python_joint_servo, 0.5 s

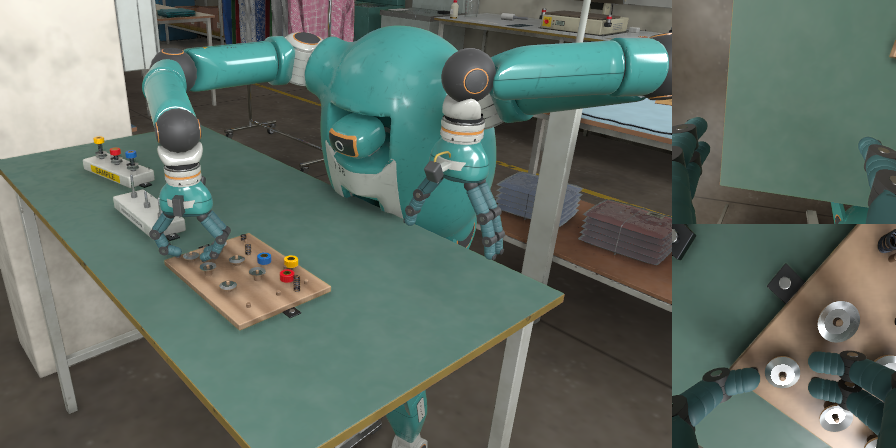R joints 106 38 -81 78 93 -82 -65, 550 -41 18, 0 1 -100, -61 80 1, 36, tips 0 -27 130, 12 26 131, -12 26 131. L joints 86 111 -56 128 -70 87 -48, 352 361 139, 0 0 -100, 0 -100 0, 126, tips 0 75 145, 12 -74 147, -12 -74 147. Torso joints 428. Camera 1068 763 531, -67 -60 -43, -67 74 2
right.servo_j([1.856, 0.666, -1.412, 1.365, 1.627, -1.438, -1.129])
right.gripper.move(0.036)
right.move_thumb(0.000, -0.027, 0.130)
right.move_index(0.012, 0.026, 0.131)
right.move_middle(-0.012, 0.026, 0.131)
left.servo_j([1.504, 1.929, -0.974, 2.241, -1.225, 1.514, -0.830])
left.gripper.move(0.126)
left.move_thumb(0.000, 0.075, 0.145)
left.move_index(0.012, -0.074, 0.147)
left.move_middle(-0.012, -0.074, 0.147)
torso.move(0.428)

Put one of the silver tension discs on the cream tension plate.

right.servo_j([1.856, 0.667, -1.413, 1.367, 1.627, -1.438, -1.129])
right.gripper.move(0.026)
right.move_thumb(0.000, -0.023, 0.130)
right.move_index(0.012, 0.019, 0.131)
right.move_middle(-0.012, 0.019, 0.131)
